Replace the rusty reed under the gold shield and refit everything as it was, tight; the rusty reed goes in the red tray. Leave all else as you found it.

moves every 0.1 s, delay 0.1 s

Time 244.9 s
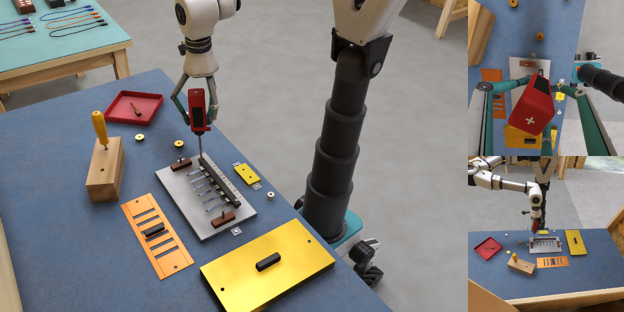C542 R483659462503600498599497511024t500456698i504504699m497504699e457569550

R501504500
hold
hold
hold
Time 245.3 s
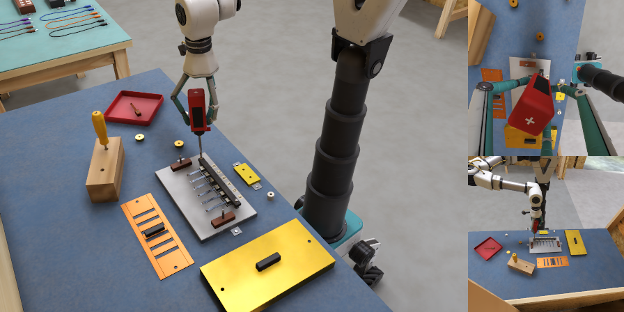C542 R483659462503600498599497511024t500456698i504504699m498504698e457569550

R501505500
hold
R502504501
hold
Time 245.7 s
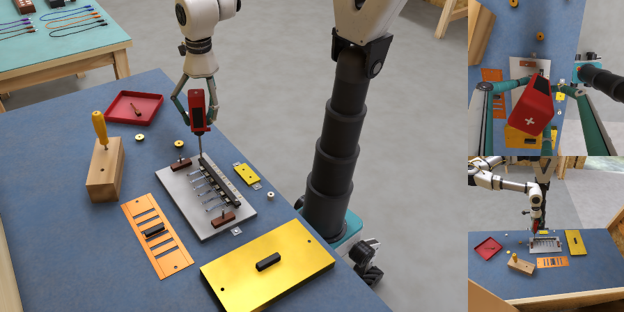C542 R483659462503600498599497511024t500456698i504504699m498504698e457569550

hold
R501504501
hold
hold
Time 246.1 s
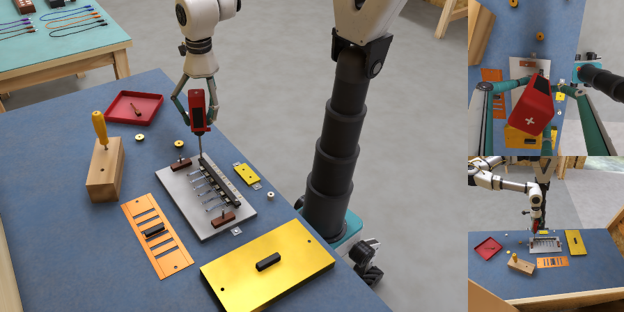C542 R483659462503600498599497511024t500456698i504504699m498504698e457569550

R501504500
hold
R502505500
hold
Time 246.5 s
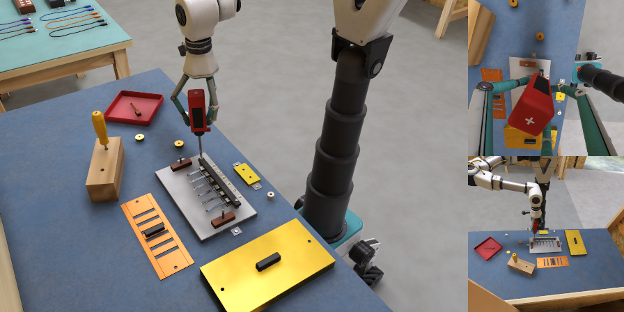C542 R483659462503600498599497511024t500456698i504504699m498504698e457569550

R502504501
hold
R501504501
hold
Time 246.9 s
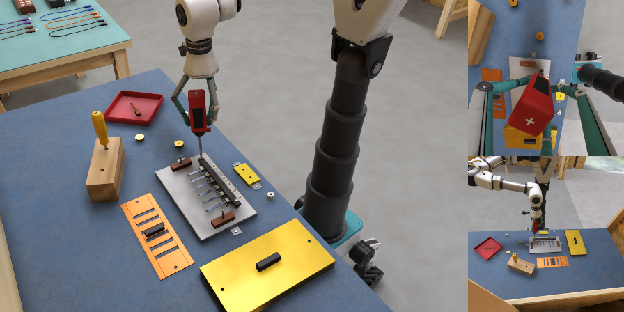C542 R483660462503600498599497511024t500456698i504504699m497504698e457570550

hold
hold
hold
hold
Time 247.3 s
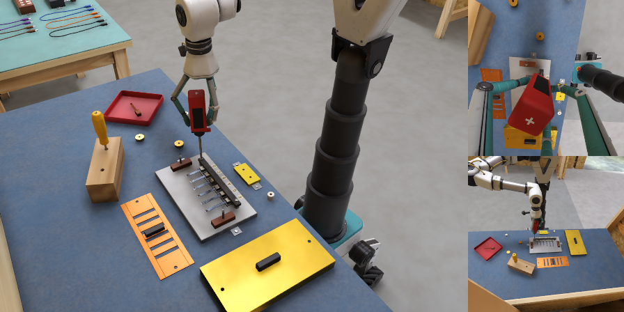C542 R483660462503600498599497511024t500456698i504504699m498504698e457570550

hold
hold
R501502500
R501500500
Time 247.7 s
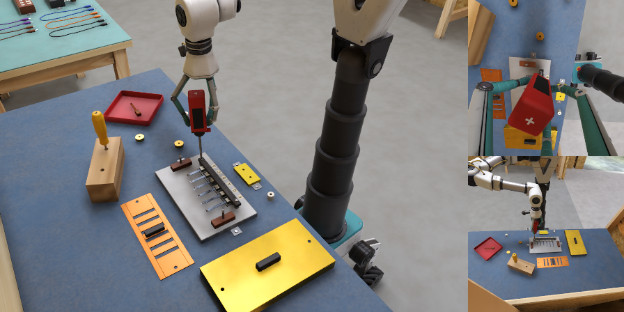C542 R483660462503600498599497511024t500456698i504504699m498504698e457570550

R501496500
R502491500
R502481500
R505472496
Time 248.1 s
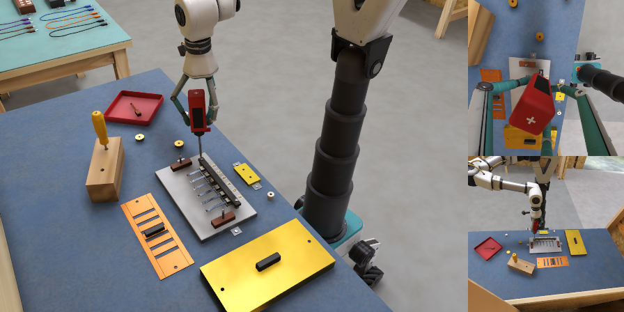C542 R483659462503600498599497511024t500456698i504504699m497504699e457569550

R515472480
R526479462
R536487446e499497438
R541493438e503500429
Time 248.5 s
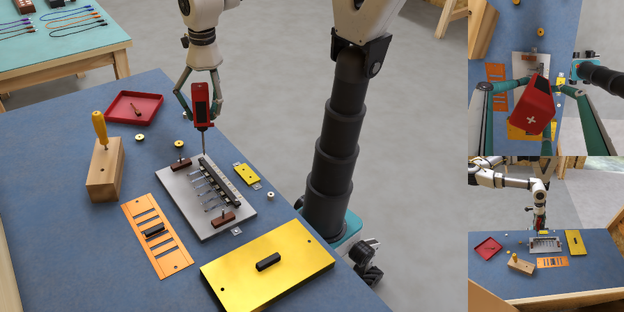C542 R487651455503600498599497511024t500456698i504504699m497504699e456566545

R543494436e507502429
R544496437e512503429
R542501441e515504435
R537508447
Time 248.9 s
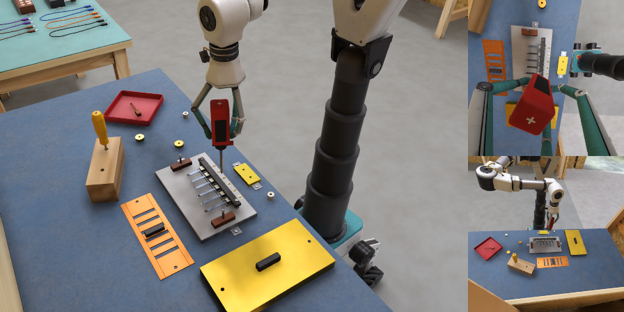C542 R500650435503600499599497511024t500456698i504504699m497504699e458567520

R526515463
R516519479
R507515492
hold
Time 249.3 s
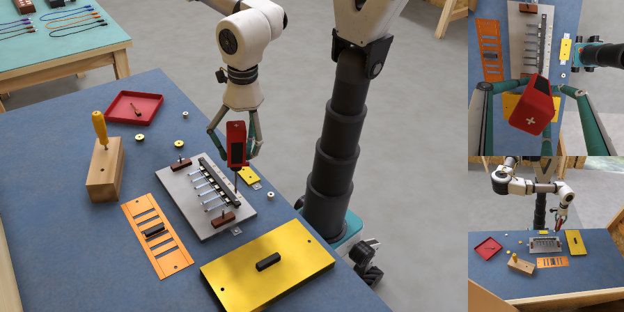C542 R507655423503600499599497510024t500456698i504504699m497504699e462570504

hold
R502499500499500500500
R502498500
hold
